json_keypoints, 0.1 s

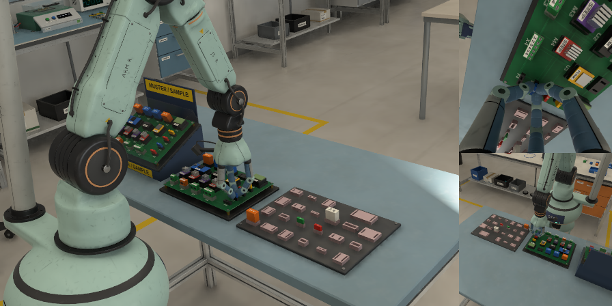R 347 -21 34, -3 -1 -100, 100 0 -3, 1, tips 0 -10 145, 5 6 143, -5 6 143. Base. Camera -528 -937 740, 62 66 -43, 69 -72 -9
{"arm": {"points": [350.2, -20.2, 153.5, 336.4, -20.8, 33.9, 357.1, -20.9, 33.3], "thumb": [0.0, -10.0, 145.3], "index": [4.9, 5.6, 143.4], "middle": [-5.3, 5.6, 143.4]}, "base": [0.0, 0.0, 0.000]}

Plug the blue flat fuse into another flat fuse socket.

{"arm": {"points": [349.5, -20.2, 156.5, 329.0, -20.7, 37.1, 362.5, -20.9, 36.0], "thumb": [0.0, 9.8, 133.7], "index": [-15.7, -9.1, 125.8], "middle": [14.8, -8.7, 127.2]}, "base": [0.0, -0.1, 0.000]}
